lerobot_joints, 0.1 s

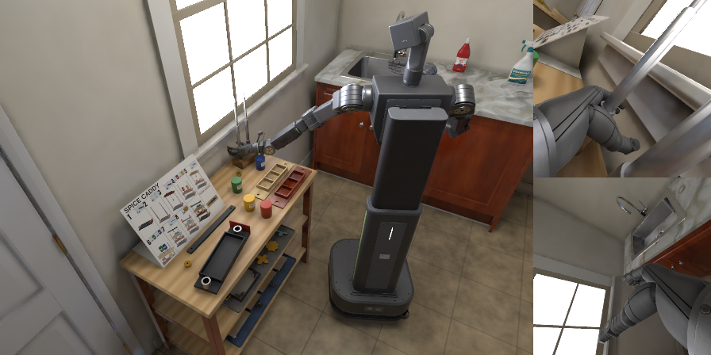R joints 32 22 -28 137 25 -69 134, 486 -9 492, 34 94 9, 87 -28 -41, 81, tips 13 -10 103, 18 89 104, 3 90 105, -11 90 102, -24 88 86. L joints 46 24 131 46 111 -33 -95, 288 781 111, 56 82 -13, 82 -57 -2, 55, tips 12 -5 105, 18 -73 106, 3 -73 105, -10 -74 102, -23 -76 91. Torso joints 833. Base. Camera -1271 409 1217, 76 10 -64, 9 -99 -4
{"right_j1.pos": 32.2, "right_j2.pos": 21.7, "right_j3.pos": -27.6, "right_j4.pos": 137.3, "right_j5.pos": 24.9, "right_j6.pos": -69.1, "right_j7.pos": 133.7, "right_grip.pos": 100, "right_thumb_x.pos": 12.5, "right_thumb_y.pos": -10.3, "right_thumb_z.pos": 103.3, "right_index_x.pos": 17.8, "right_index_y.pos": 89.0, "right_index_z.pos": 104.3, "right_middle_x.pos": 3.3, "right_middle_y.pos": 89.6, "right_middle_z.pos": 105.3, "right_ring_x.pos": -10.6, "right_ring_y.pos": 89.9, "right_ring_z.pos": 102.2, "right_little_x.pos": -23.6, "right_little_y.pos": 87.8, "right_little_z.pos": 85.8, "left_j1.pos": 45.7, "left_j2.pos": 24.5, "left_j3.pos": 130.9, "left_j4.pos": 46.0, "left_j5.pos": 111.2, "left_j6.pos": -33.3, "left_j7.pos": -95.5, "left_grip.pos": 69, "left_thumb_x.pos": 12.1, "left_thumb_y.pos": -5.4, "left_thumb_z.pos": 104.6, "left_index_x.pos": 17.7, "left_index_y.pos": -73.5, "left_index_z.pos": 105.8, "left_middle_x.pos": 3.4, "left_middle_y.pos": -73.2, "left_middle_z.pos": 105.3, "left_ring_x.pos": -10.4, "left_ring_y.pos": -74.2, "left_ring_z.pos": 102.1, "left_little_x.pos": -23.3, "left_little_y.pos": -76.1, "left_little_z.pos": 91.2, "t1.pos": 832.8, "forward.pos": 0.0, "left.pos": 0.0, "turn_left.pos": 0.0}

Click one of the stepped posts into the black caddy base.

{"right_j1.pos": 32.1, "right_j2.pos": 21.8, "right_j3.pos": -27.6, "right_j4.pos": 137.3, "right_j5.pos": 24.9, "right_j6.pos": -69.0, "right_j7.pos": 133.7, "right_grip.pos": 100, "right_thumb_x.pos": 12.5, "right_thumb_y.pos": -10.3, "right_thumb_z.pos": 103.3, "right_index_x.pos": 17.8, "right_index_y.pos": 89.0, "right_index_z.pos": 104.3, "right_middle_x.pos": 3.3, "right_middle_y.pos": 89.6, "right_middle_z.pos": 105.3, "right_ring_x.pos": -10.6, "right_ring_y.pos": 89.9, "right_ring_z.pos": 102.2, "right_little_x.pos": -23.6, "right_little_y.pos": 87.8, "right_little_z.pos": 85.8, "left_j1.pos": 44.3, "left_j2.pos": 26.2, "left_j3.pos": 130.4, "left_j4.pos": 41.8, "left_j5.pos": 114.6, "left_j6.pos": -33.3, "left_j7.pos": -99.2, "left_grip.pos": 69, "left_thumb_x.pos": 12.2, "left_thumb_y.pos": -5.1, "left_thumb_z.pos": 104.6, "left_index_x.pos": 17.6, "left_index_y.pos": -73.7, "left_index_z.pos": 105.8, "left_middle_x.pos": 3.4, "left_middle_y.pos": -73.0, "left_middle_z.pos": 105.3, "left_ring_x.pos": -10.5, "left_ring_y.pos": -74.2, "left_ring_z.pos": 102.2, "left_little_x.pos": -23.4, "left_little_y.pos": -76.1, "left_little_z.pos": 91.2, "t1.pos": 833.1, "forward.pos": 0.1, "left.pos": 0.0, "turn_left.pos": 0.0}
